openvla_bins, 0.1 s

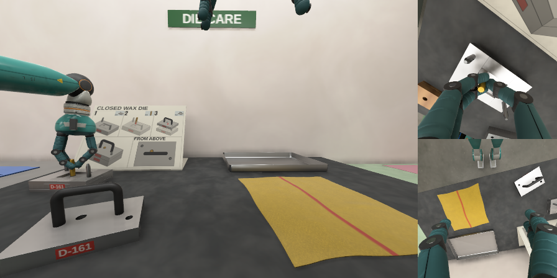R 65 -204 218, 0 99 10, -99 -2 16, 126, tips 0 -75 146, 12 74 147, -12 74 147. L -403 75 421, -4 100 1, 85 3 52, 0, tips 0 6 144, 12 -5 145, -12 -5 145. Base. Camera 176, 0 -99 -10

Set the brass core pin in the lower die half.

128 128 128 128 128 128 255 128 128 128 128 128 128 128 128 128 128 130 128 128 128 128 0 128 128 128 128 128 128 128 128 128 128 128 128
